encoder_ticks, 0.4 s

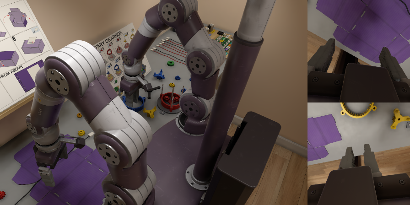R joints 2 4 27 121 0 29 1, 340 -197 197, -1 -1 -100, -4 -100 1, 23. L joints 3 6 23 124 0 26 23, 339 203 197, 1 0 -100, 43 -90 1, 94. Torso joints 795. Base. Camera -141 469 948, 37 -64 -67, -83 -55 7
2069,2097,2358,3420,2043,2373,2057,23,2077,2115,2314,3460,2050,2347,2307,94,795,0,0,2048

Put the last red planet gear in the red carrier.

2074,2096,2358,3421,2045,2373,2051,23,2073,2113,2314,3460,2048,2347,2313,94,795,6,53,2048
